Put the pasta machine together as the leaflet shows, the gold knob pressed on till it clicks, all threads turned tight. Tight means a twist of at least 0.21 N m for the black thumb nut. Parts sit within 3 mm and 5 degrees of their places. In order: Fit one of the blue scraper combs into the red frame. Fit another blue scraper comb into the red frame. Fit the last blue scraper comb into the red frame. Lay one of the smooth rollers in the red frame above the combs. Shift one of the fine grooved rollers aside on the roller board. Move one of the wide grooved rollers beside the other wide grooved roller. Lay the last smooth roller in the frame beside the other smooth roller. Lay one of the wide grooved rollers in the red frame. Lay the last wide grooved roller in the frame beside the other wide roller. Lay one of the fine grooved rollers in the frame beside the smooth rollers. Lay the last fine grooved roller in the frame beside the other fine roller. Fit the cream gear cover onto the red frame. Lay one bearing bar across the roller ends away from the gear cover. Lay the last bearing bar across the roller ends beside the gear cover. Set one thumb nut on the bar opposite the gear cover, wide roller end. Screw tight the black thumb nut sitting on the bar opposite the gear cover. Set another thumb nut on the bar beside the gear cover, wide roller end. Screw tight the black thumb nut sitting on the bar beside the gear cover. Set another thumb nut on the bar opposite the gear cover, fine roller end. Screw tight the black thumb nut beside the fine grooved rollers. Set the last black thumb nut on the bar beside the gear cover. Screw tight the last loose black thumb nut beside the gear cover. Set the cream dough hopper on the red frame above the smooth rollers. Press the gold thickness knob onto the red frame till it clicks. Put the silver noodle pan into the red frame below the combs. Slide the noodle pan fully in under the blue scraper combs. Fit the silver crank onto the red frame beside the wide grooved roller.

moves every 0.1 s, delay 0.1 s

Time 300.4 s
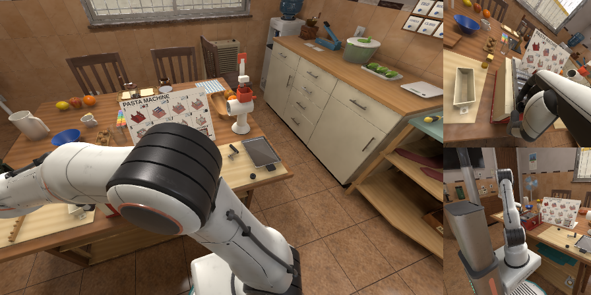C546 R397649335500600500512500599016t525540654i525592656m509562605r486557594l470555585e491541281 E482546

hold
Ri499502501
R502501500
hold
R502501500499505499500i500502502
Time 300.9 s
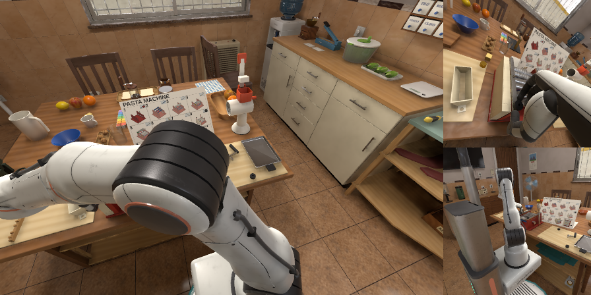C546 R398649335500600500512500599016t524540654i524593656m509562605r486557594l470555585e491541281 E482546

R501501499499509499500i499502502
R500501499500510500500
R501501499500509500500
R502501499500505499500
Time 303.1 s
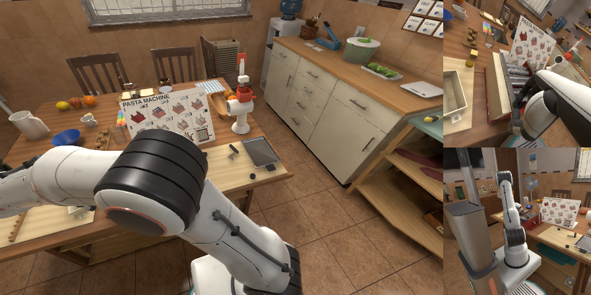C546 R398650334501600500540500591009t522545654i525588656m509562591r486558582l469558574e482546282 E482546

R498499501500516500500t505521490i504479489m500501498r500502498l500501499
R499499501500516500500
R499499501500516500500
R499499500501516499500t509521490i504480490r500502499
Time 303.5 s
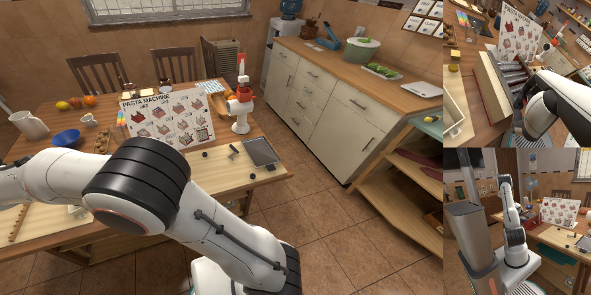C546 R398650334500600499564501577009t519545654i525587656m509564589r486560580l469559573e476551284 E482546

R499498500501516499500
R500499500500516500500
R500499499500516500500
R500498499500516500500
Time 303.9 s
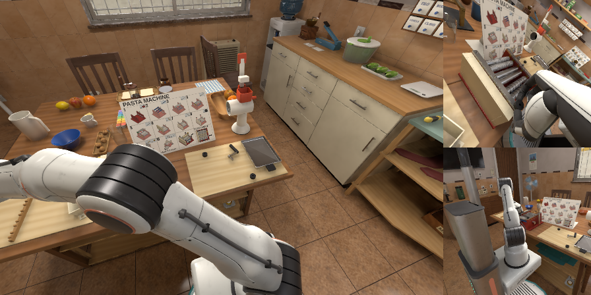C546 R398650334500600500580500559008t519546654i526586656m509564589r486561579l469559572e471557287 E482546

R500498499500510500500
hold
Rt509520490
hold
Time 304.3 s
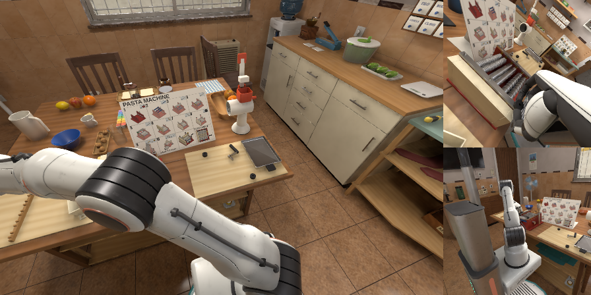C546 R398650334501600500585500552007t521546653i526586656m509564589r486561579l469559572e469559288 E482546

R500498500500502500500
R499498500500507500500
R499498500500512500500
R500498500500514500500
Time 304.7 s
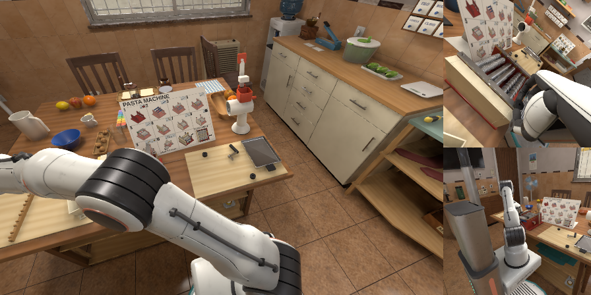C546 R398650334501600500590499544007t523546653i526587656m509564589r486561579l469559572e467561289 E482546

R500498500500514500500
R500498500500514500500
R500498500500514500500
R500498500500515501500
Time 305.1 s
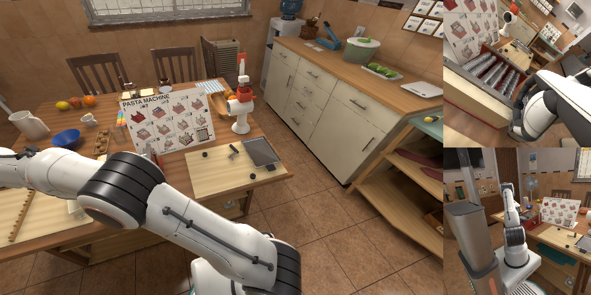C546 R397650334501600500597499525007t523546653i526586656m509564589r486561579l469559572e464566292 E482546

R500498500500514501500
R500498499499508500500
hold
hold
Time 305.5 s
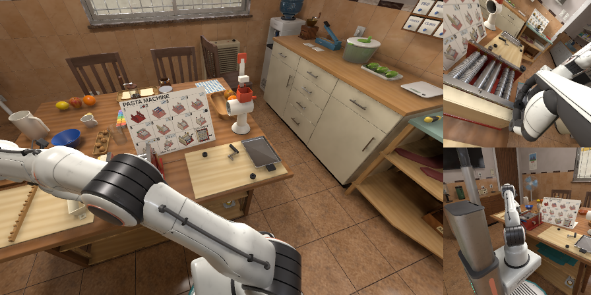C546 R397650334501600500599499513007t523546653i526586656m509564589r486561579l469559572e462569294 E482546

R501499499500500500500t508520491
hold
hold
hold
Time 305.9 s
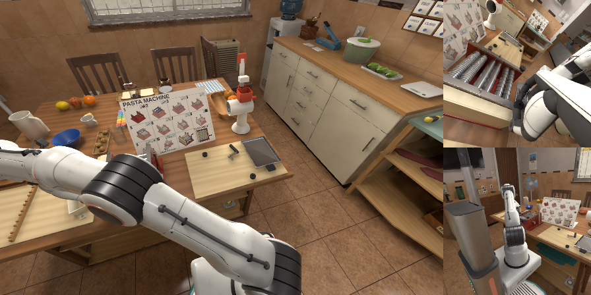C546 R397650334501600500599499513007t523546653i526586656m509564589r486561579l469559572e462569294 E482546

R501499500500500500500
hold
hold
Rt508520491i502482491
hold
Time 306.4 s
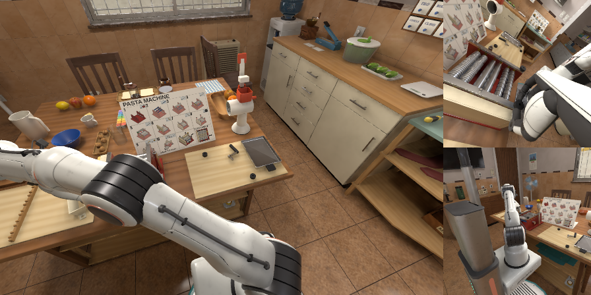C546 R397650334501600500599499514007t523546653i526586656m509564589r486561579l469559572e462569294 E482546

Rt504510496i502491496
Rt499500500i501500500
Rt500499500i501501500
Rt500498500i500501500
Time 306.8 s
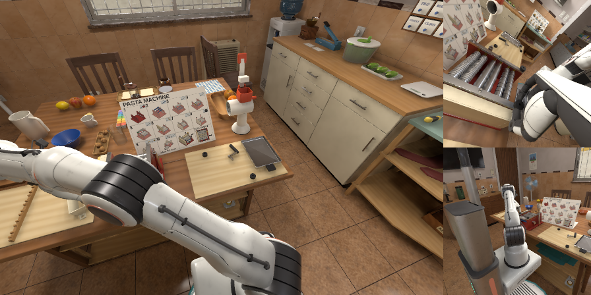C546 R397650334501600500599499514010t522545653i526588656m509564589r486561579l469559572e462569294 E482546

Rt501498500i500501500
Rt500497500i499502500
Rt500497500i500503500
Rt500498500
Ri500502500m500499505r500498503l501498503
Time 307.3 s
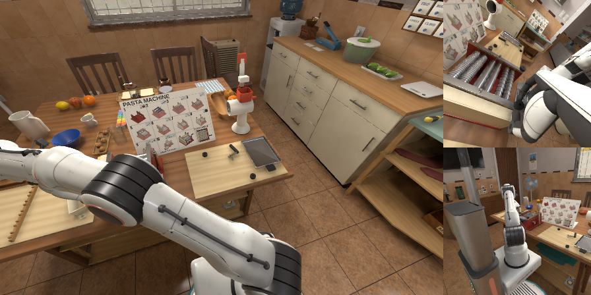C546 R397650334501600500599499513015t523541653i525591656m509564589r486561579l469559572e462569294 E482546

Rt501500501i499501500m500499508r500499505l501497504
Rt501500501m500499508r500495507l501497508
Rm499500509r500498508l500500505
Rm499500508r500500505l500500503
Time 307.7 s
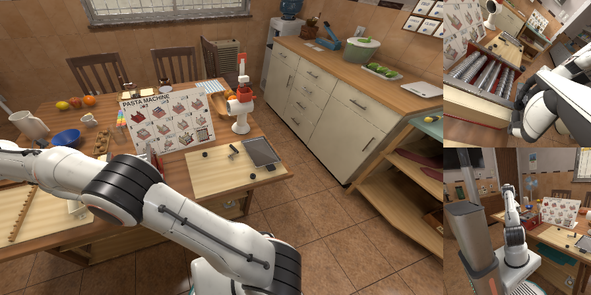C546 R397650334501600500599499513015t524541654i525592656m509562597r486557586l469556579e462569294 E482546

Rm500500506r500501505l500500502
Rt500499500m500500503l500500502
R501499499500498501500t500498500i499502500m500500502r500500503l501500502
R501498499500493501500r500500502l501500502
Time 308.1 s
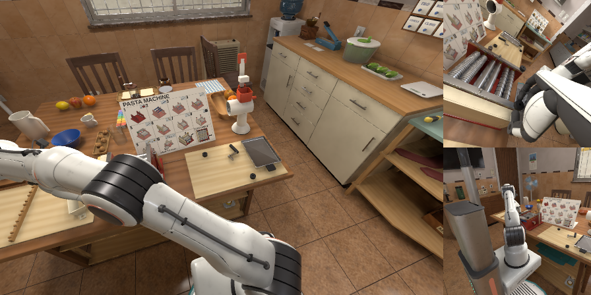C546 R397650334501600500599499514016t524540654i525593656m509562604r486558592l469556582e462568294 E482546

R501498499500488500500
R501498499500484500500l500499502
R501499499500483500500
R501498499500483500500
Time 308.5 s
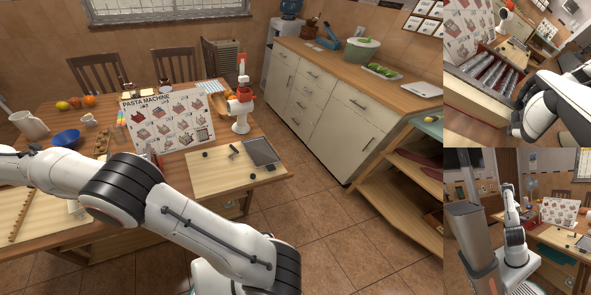C546 R397650334501600499593499536019t524539654i524595656m509562605r486558594l469555584e465563290 E482546

R501498500501483500500
R502498500501483501500l501500500
R502499499500483500500
R502498499500483500500
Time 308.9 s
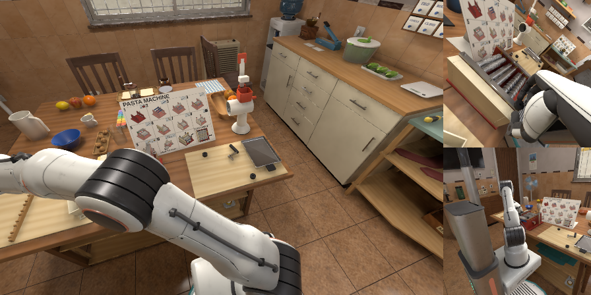C546 R397650334501600499582500557019t524539654i524595656m509562605r486558594l470555584e470557287 E482546

R501498500501483500500
R501498500501483501500
R501499499500483501500
R502498499500483500500
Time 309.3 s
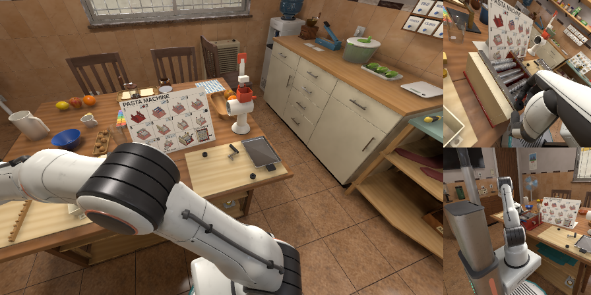C546 R397650334501600500564500577019t524539654i524595656m509562605r486558594l470555584e477551284 E482546

R502498500501483500500
R502498500501483501500
R502499500500484501500
R501498500500487500500
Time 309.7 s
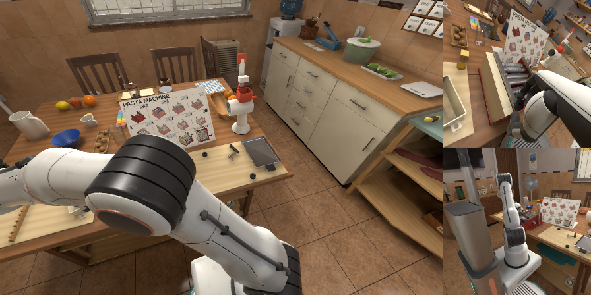C546 R398650334501600500539500592019t524539654i524595656m509562605r486558594l470555584e483546282 E482546

R501498500500492500500
hold
hold
hold
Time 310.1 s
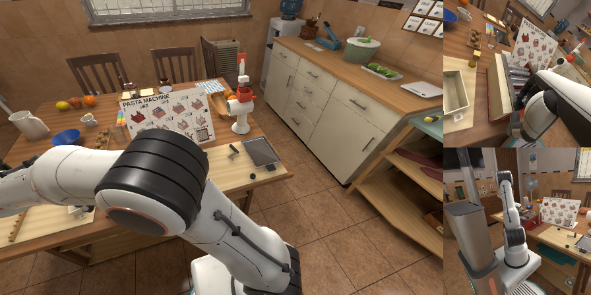C546 R398649334501600499532500595019t524539654i524595656m509562605r486558594l470555584e485545282 E482546

hold
R502499500500499500500
Rt501504499i501496499m500500499r500500499l500500499
R502499500500499501500t500502500i500498500m500499500r500499500l500500501
Rt500504500i500495500m500500501l500500501
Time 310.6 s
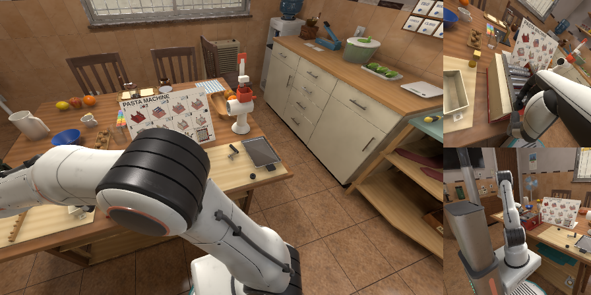C546 R398649334501600499531500595016t524541654i524593656m509562605r486557593l470555584e486544282 E482546

Ri500500501m500500501l500500501
Ri500501500
Rt500502500
Rt501503500
hold
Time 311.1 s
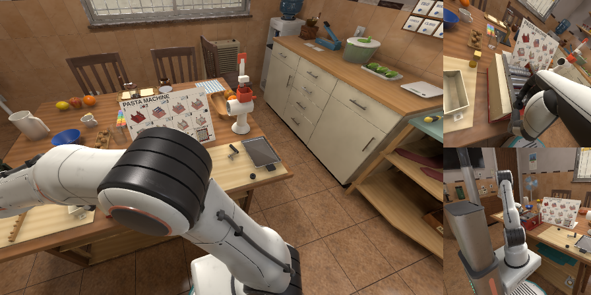C546 R398649334500600499531500595012t524545655i524593656m509562606r486557594l470555585e486544282 E482546

Rt500501499i500497499m500500499l501500499
Rt501509496i502488496m500500496r500501497l501501497
Rt502517492i503481491m500499495r500500496l501501496
Rt502520491i504479490m500500495r500500496l501501496
Rt502521491i504479490m500500495r499500496l501501496
Rm500500496r499500496l501501497
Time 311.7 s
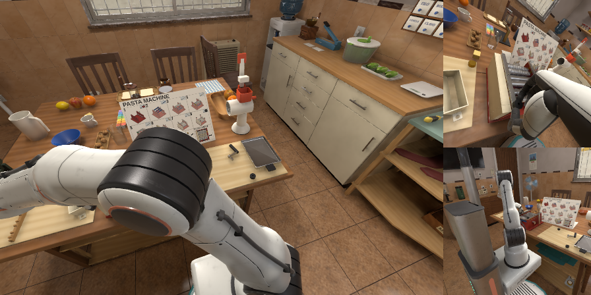C546 R399650334501600500531500595008t526547653i525590656m509561600r486557589l470556581e486544282 E482546

Rm500500496r500501496l500500497
Ri504480489m500500496r500501496l500500497
Rt500520491m500500496r500501496l500501497
Rm500500496r500501496l500501497
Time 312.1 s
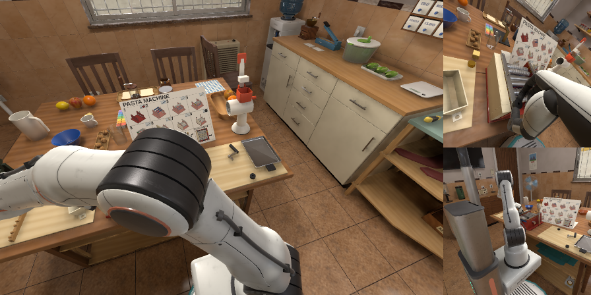C546 R399649334501600500532500595007t526547654i525590656m509561594r486558584l470557576e486544282 E482546

hold
R499498501500500500500m500501497r499502498l500501498
R498498501500506501500
R497499501499512501500m500502498r499502498l500501498
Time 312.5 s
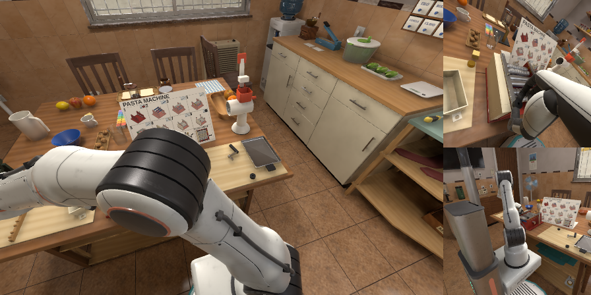C546 R398649334501600501534499594007t526548654i525590656m509562590r486559581l469559573e484545282 E482546

R498499501499514501500
R499498501499515500500
R499498501499515500500
R500498501500516500500
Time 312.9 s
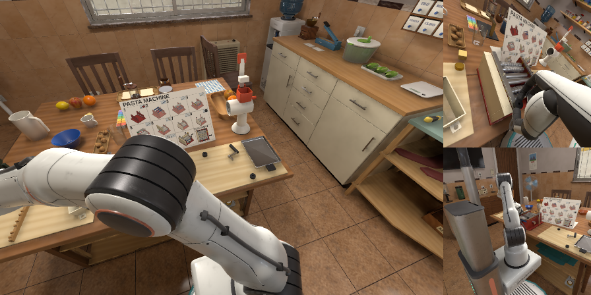C546 R398649334501600500555500584007t521548653i525589655m509564589r485560579l469559572e478550283 E482546

R500498500500516500500
R500498500499516500500
R501498500499517500500t508518491r500501500
R501498500500517500500
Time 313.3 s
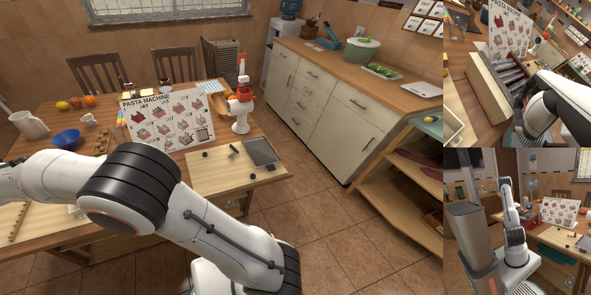C546 R398649334501600500573500568006t518549653i525588655m509564589r485560579l469559572e473555286 E482546

R501498499500517500500t510519491i503482491
R500499499500516500500
R500499499500510500500
hold
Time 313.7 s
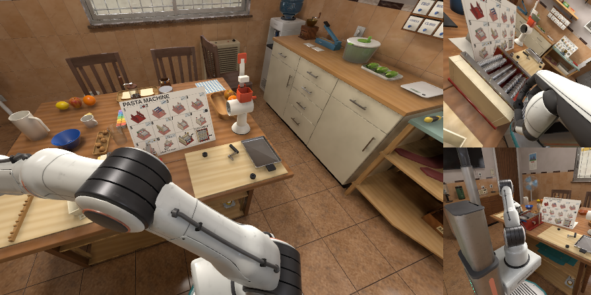C546 R397649334500600500587500550006t518548653i525588655m509564589r486561579l469559572e468559288 E482546

hold
Rt509515494i502486494
Rt503505498i501495498
Rt500499500i500501500
R501499499t500499500
Rt500498500i499501500
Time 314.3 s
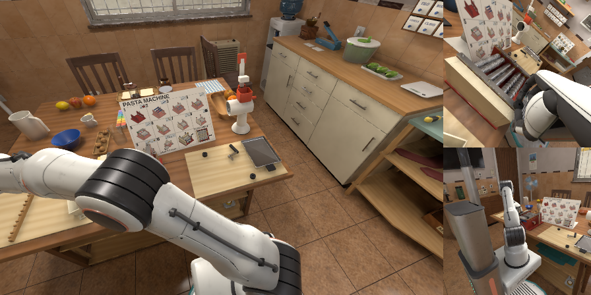C546 R397649334500600500587500549009t517547654i526590656m509564589r486561579l469559572e468560288 E482546

Rt501498500i500501500
Rt501497500i500502500
Ri500502499
hold
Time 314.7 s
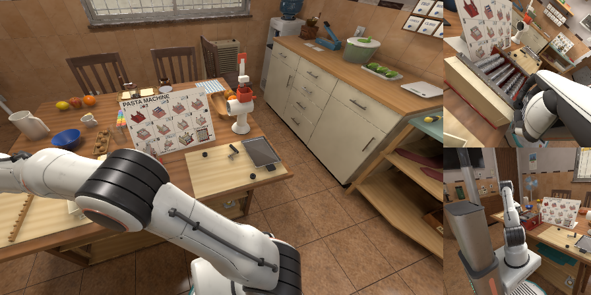C546 R397649334501600500587500549013t518544654i525593655m509564589r486561579l469559572e468560288 E482546

hold
Ri500499500
hold
Rt501499500i500499501m500499504r501499502l500499502
hold
Rr500499502
R502497500r499499502l501499502
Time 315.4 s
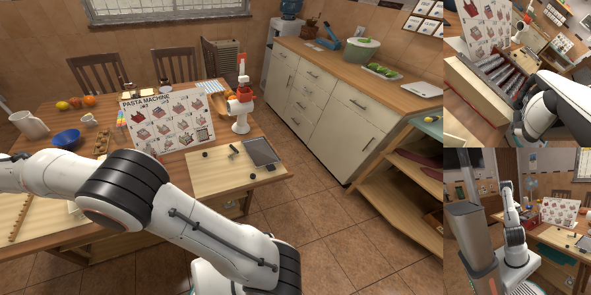C546 R397649334501600500587500549014t519543654i525592656m509563592r487560582l468558574e468560288 E482546

R502489501
R505482503500499500500r500500501
R516484513500496500500t503499500m500499506r500499503l501499503
R529490523500494500500t504498501m500500508r500500505l501499505
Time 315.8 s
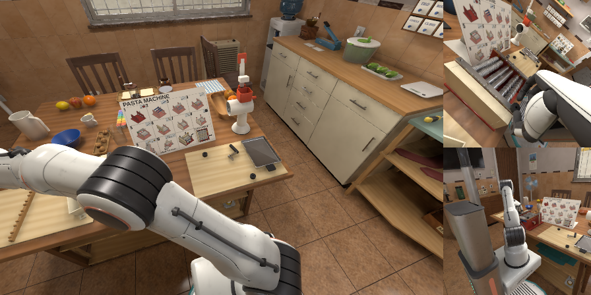C546 R401644337501600500586500551014t520542654i525592656m509562594r486559584l469557576e472556289 E482546

R536493529500493500500i499501501m500500509r500500505
R539494532500492500500t502499501m500500506r500501505l500500504
R540495533500491500500m500500504r500500503
R540494533501491500500m500500503r500500503l500500502
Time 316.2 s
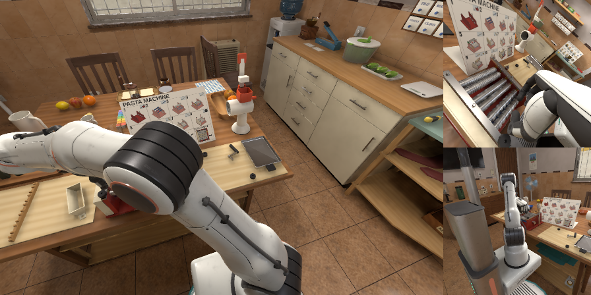C546 R419642352500600499578501563016t523540655i524593657m509562604r486559591l469556582e486546290 E482546

R540494533501491499500t501500500r500499502l501500502
R540495533501491499500
R540496533501492499500r500499502l501500502
R541497533502492499500l500499501
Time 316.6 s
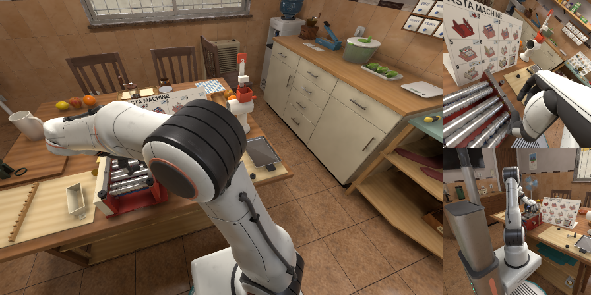C546 R436640367500600499569501573016t524540655i524593657m509562605r486558593l470556584e499539290 E482546

R541500533502491500500r500499501
R539504533501491500500
R538510532501492499500
R538515531502492499500
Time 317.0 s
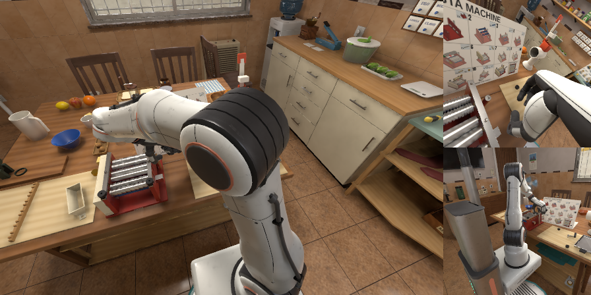C546 R453644381500600498558501581016t524540655i524593657m509562605r486557594l469555584e509536290 E482546

R536520529502493500500
R535523529502493500500
R535526529502492500500
R534526528502493500500
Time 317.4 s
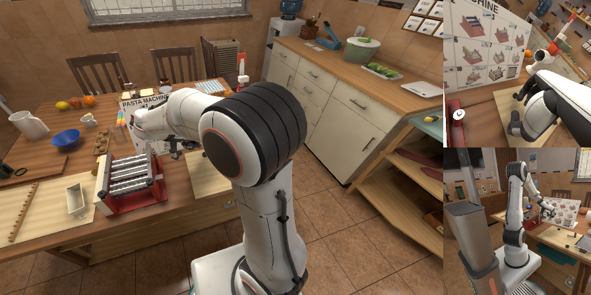C546 R466653392500600499549501587016t524540655i524593657m509562605r486557594l469555584e513536294 E482546

R535526529501493500500
R534525528501493500500
R531525525502493500500
R527526522502494500500
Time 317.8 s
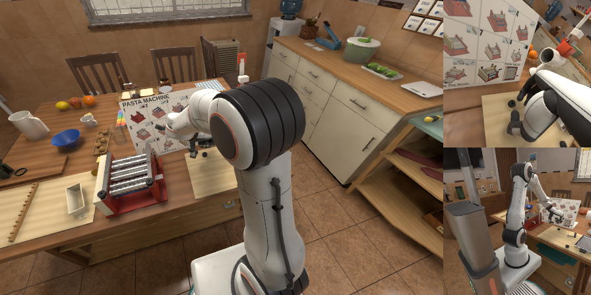C546 R480665404499600498539502592016t524540655i524593657m509562605r486557594l469555584e514538301 E482546

R516525513
R506521505
R501512500502500499500
hold
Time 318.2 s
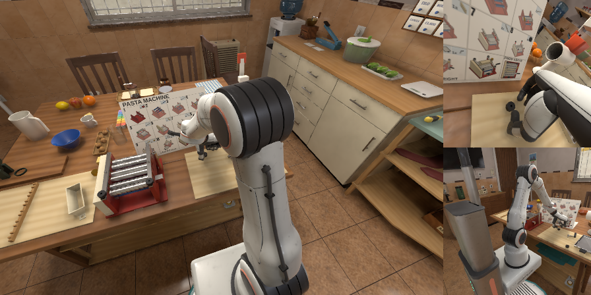C546 R484674408500600499536501593016t524540655i524593657m509562605r486557594l469555584e513540307 E482546

hold
hold
hold
R498503501500497500500
